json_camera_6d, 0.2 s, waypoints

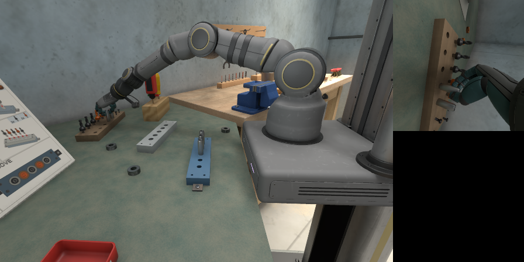R -378 -79 833, -31 42 85, -87 23 -43, 11, tips 13 27 104, 20 51 106, 5 49 105. Base. Camera 1167, -4 -92 -39
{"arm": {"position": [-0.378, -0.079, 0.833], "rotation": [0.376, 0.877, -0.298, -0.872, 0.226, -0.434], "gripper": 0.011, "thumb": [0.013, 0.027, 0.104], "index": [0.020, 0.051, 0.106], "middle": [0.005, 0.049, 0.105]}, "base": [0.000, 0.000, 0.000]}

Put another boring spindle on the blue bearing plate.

{"arm": {"position": [-0.378, -0.090, 0.829], "rotation": [0.376, 0.877, -0.298, -0.872, 0.226, -0.434], "gripper": 0.000, "thumb": [0.013, 0.033, 0.102], "index": [0.020, 0.047, 0.104], "middle": [0.005, 0.047, 0.104]}, "base": [0.000, 0.000, 0.000]}
